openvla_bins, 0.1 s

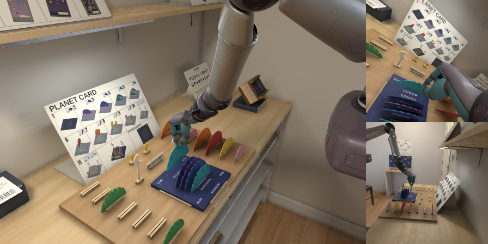R -13 71 873, -6 86 51, -77 -36 53, 0, tips 15 39 124, 17 51 126, 7 44 64, -10 42 58, -22 42 52. Base. Camera 632, 1 -88 -48

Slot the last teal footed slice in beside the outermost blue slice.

129 133 131 128 128 128 1 128 128 128 128 128 128 128 128 128 128 128 128 128 128 128 128 128 128
